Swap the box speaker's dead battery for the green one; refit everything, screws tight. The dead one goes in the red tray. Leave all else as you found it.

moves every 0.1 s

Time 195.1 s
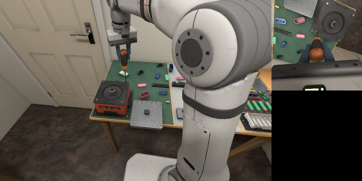C548 R487582371500600500405500469031e526521287 E508548

R499503501500439501500
R499503501500439501500
R498503500500439501500
R498503499501440500500
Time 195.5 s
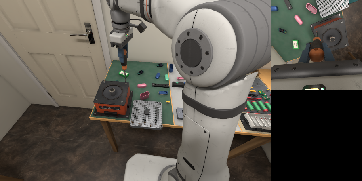C548 R487582371500600500472500404031e526521287 E508548

R499503499500440501500
R499503500500439501500
R500503500499442501500
R499503500500462500500
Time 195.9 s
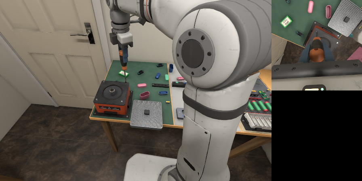C548 R487582371500600500544500410031e526521287 E508548

hold
hold
hold
R500498500
R500494500500503501500
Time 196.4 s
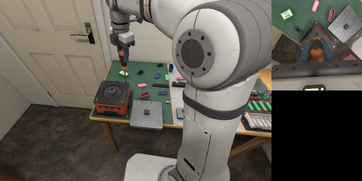C548 R487582370501600500563500422031e526521287 E508548

R500494500500523501500
R500496500500545501500
R500499501499557500500
R500500501499560500500
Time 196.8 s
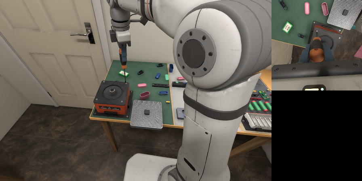C548 R487580371500600500515500401031e526521287 E508548

R500500501500560500500
R500500500500560500500
R501499500500559500500
R501500500500560500500
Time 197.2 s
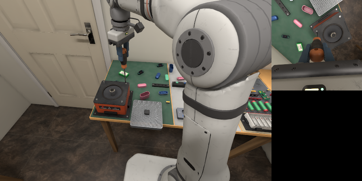C548 R487580371500600500435500424031e526521287 E508548

R501500501500560500500
R500500500500560500500
R501499500500560500500
R501499499500560500500
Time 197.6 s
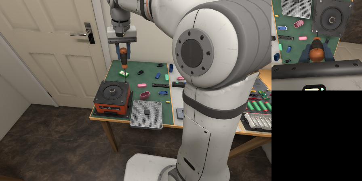C548 R487580371500600500400500500031e526521287 E508548

R501499499500559501500
R500500499500559501500
R500500500500560500500
R500500500500560500500
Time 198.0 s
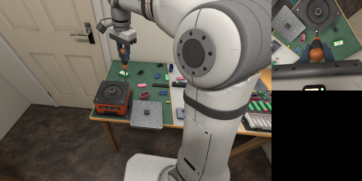C548 R487580371500600500434500575031e526521287 E508548

R500500499500560500500
R500499499500560500500
R500499499500560500500
R500500499500560500500
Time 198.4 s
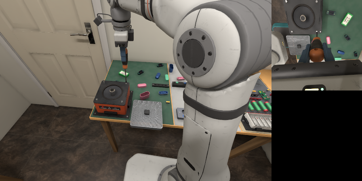C548 R487580371500600500503500600031e526521287 E508548

R500500499500560500500
R499500499500556500500
R499504500500536500500
R500507500500510500500
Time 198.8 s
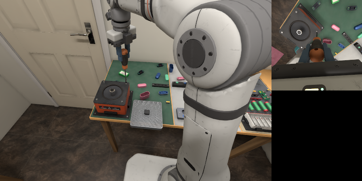C548 R487581370500600500574500567031e526521287 E508548

R501506500500479500500
R501502500500455500500
R501502501500442500500
R501502501500439500500
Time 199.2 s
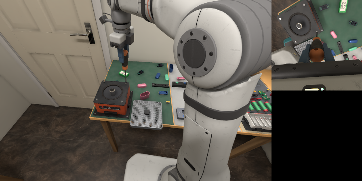C548 R487582370500600500535500593031e526521287 E508548

R500502501500439500500
R500502501501439499500
R500502501501439499500
R500502501500439500500
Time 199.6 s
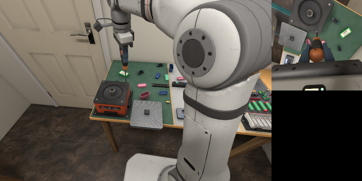C548 R487582371500600500452500588031e526521287 E508548

R500502502500439500500
R499502502500439500500
R499502501501439500500
R499502501501440500500
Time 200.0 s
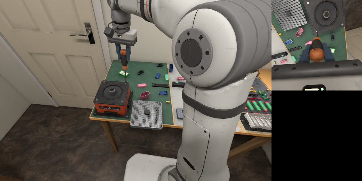C548 R487582371500600499405500532031e526521287 E508548

R499502501501440501500
R499502501500439501500
R499502501500439501500
R498502500501439500500
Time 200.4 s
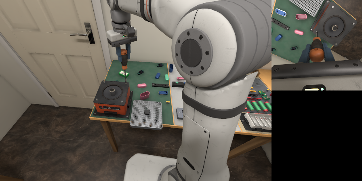C548 R487582371500600499414500450031e526521288 E508548

R498502500501439500500
R499502500500439501500
R499502500500439501500
R499502500500439501500
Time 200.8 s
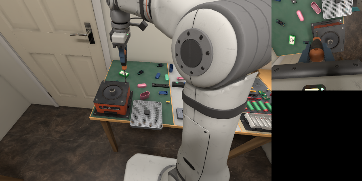C548 R487582371500600500492500400031e526521287 E508548

R499502499500439501500
R500502500500443501500
R500502500500463501500
R499502500500484500500
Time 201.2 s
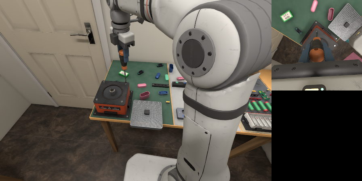C548 R487582371500600500560500420031e526521287 E508548

hold
hold
R500498500
R500494500500504501500
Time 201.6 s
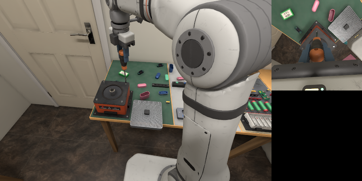C548 R486582370501600500563500422031e526521287 E508548

R500494500500524501500
R500496500500545501500
R500499501499557500500
R500500501499559500500
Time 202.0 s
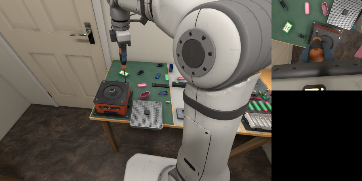C548 R486580371500600500525500403031e526521287 E508548

R500500501500560500500
R500500500500560500500
R501499500500560500500
R501500500500560500500
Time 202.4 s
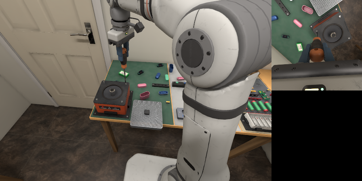C548 R487580371500600500435500424031e526521287 E508548

R501500500500560500500
R500500500500559500500
R501499500500559500500
R501499500500560500500
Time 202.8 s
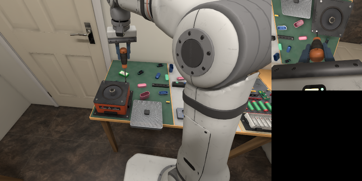C548 R487580371500600500400500499031e526521287 E508548

R501499500500560501500
R500500499500560501500
R500500499500560500500
R500500499500560500500
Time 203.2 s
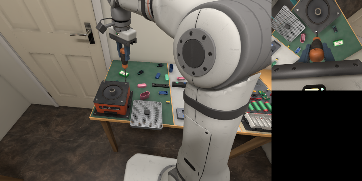C548 R487580371500600500426500568031e526521287 E508548

R500499499500560500500
R501499499500560500500
R500499499500560500500
R500500500500560500500
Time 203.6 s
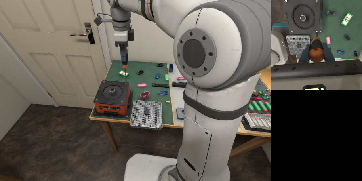C548 R487580371500600500514500599031e526521287 E508548

R499500499500559500500
R499500499500555500500
R500504499500536500500
R500508500500511500500
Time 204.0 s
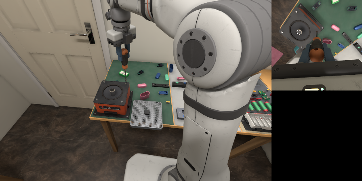C548 R487581370500600500576500565031e526521286 E508548

R500507500500479500500
R501503500500455500500
R501503501500442500500
R501503501500439500500
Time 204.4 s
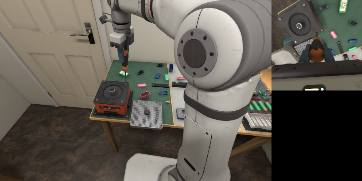C548 R487582370500600500536500593031e527521287 E508548

R500503501500439499500
R500503501500439499500
R500503502500439500500
R500503502500439500500
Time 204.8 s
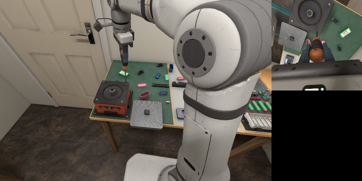C548 R487582371500600500462500593031e526521287 E508548

R500503502500439500500
R499503501501439500500
R499503501501439500500
R499503501501439500500
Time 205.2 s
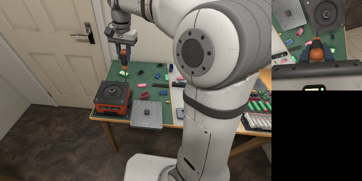C548 R487582371500600500402500522031e526521287 E508548

R499503501500439500500
R499503501500439500500
R498503501500439500500
R498503500500439500500
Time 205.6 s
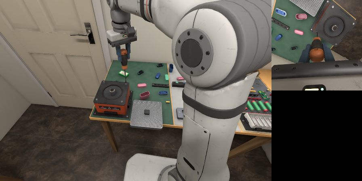C548 R487582371500600500420500440031e526521288 E508548

R499503500500439501500
R499503500500439501500
R499503500500439501500
R499503500500439500500
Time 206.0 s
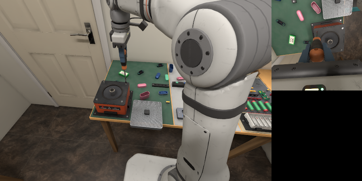C548 R487582371500600500492500400031e526521287 E508548

R499503499500439501500
R500503499500443501500
R500503500500463500500
R499503500500485500500
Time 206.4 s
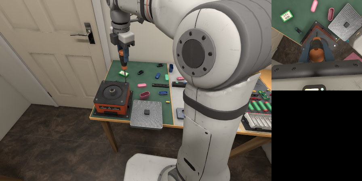C548 R487582371500600500561500421031e526521287 E508548

hold
hold
R500498500
R500495501499503501500
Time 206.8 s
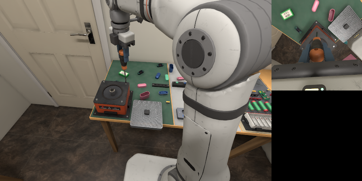C548 R487581370500600500562500422031e526521286 E508548

R500494501500523501500
R500497501500545500500
R500499500500557500500
R500500500500559500500
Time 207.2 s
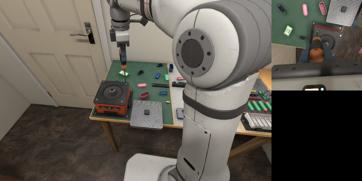C548 R487580371500600500504500400031e526521287 E508548

R500499500500560500500
R500499500500560500500
R500500501500560500500
R501500501500560500500
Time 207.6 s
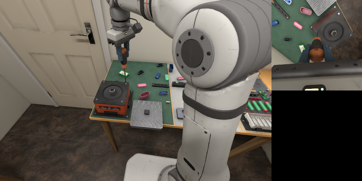C548 R487580371500600500435500424031e526521287 E508548

R501500500500560500500
R501499500500560501500
R501499500500560501500
R501500500500559500500
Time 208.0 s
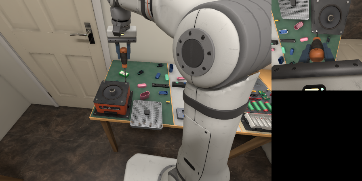C548 R487580371500600500401500510031e526521287 E508548

R500500499499559500500
R500500499500560500500
R501499499500560500500
R500499499500560500500
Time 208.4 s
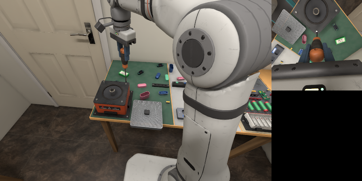C548 R487580371500600500442500582031e526521287 E508548

R500499499500560500500
R500500499500560500500
R500500499500560500500
R500500499500560500500
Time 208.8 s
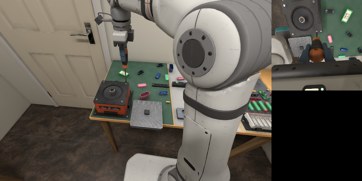C548 R487580370500600500524500597031e526521287 E508548

R500500499500560500500
R500500499500556500500
R500504500500536500500
R500508500500510500500
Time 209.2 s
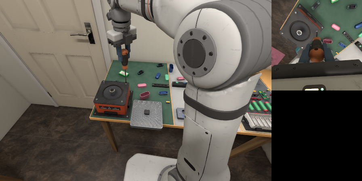C548 R487581370500600500577500564031e526521287 E508548

R500506500501479500500
R500503500500456500500
R500503501500444499500
R500503502500442500500
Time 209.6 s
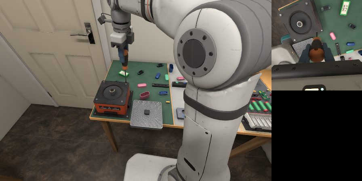C548 R487582370500600500527500596031e526521287 E508548

R500503501500441500500
R500503501500441500500
R500503501500441500500
R500503501500441500500
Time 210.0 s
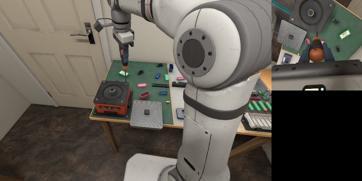C548 R487582371500600500448500585031e526521287 E508548

R500503502500441500500
R499503501500441500500
R499503501501441500500
R499503501501441500500
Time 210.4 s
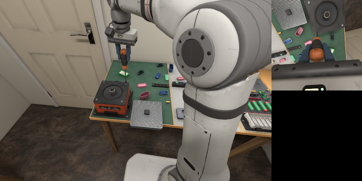C548 R487582371500600500404500529031e526521287 E508548

R499503501500441500500
R499503501500441500500
R499503501500441500500
R499503500500441500500
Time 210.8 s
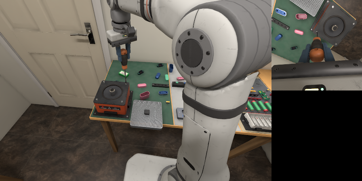C548 R487582371500600500420500441031e526521287 E508548

R499503500500441500500
R499503500500441500500
R499503500500441500500
R499503500500441500500
